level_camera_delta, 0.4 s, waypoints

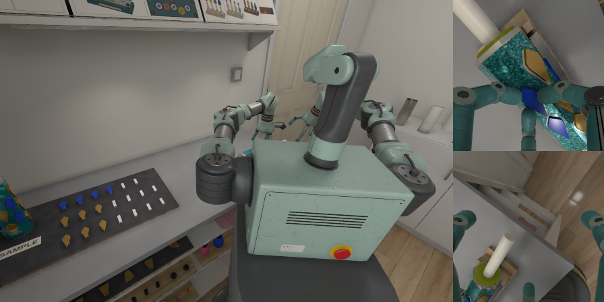R 443 522 1045, -23 93 30, 57 37 -73, 138, tips 0 -77 146, 66 39 147, -66 39 146. L 219 557 940, 0 100 0, 49 0 -87, 21, tips 0 20 132, 15 -9 132, -16 -9 133. Base. Camera 659, 3 54 84, 100 -5 0

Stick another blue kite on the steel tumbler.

R500501501500500500499t500500500i501501500m500500500 L500500500500500500504t500503500i502499500m498499500 B500500500
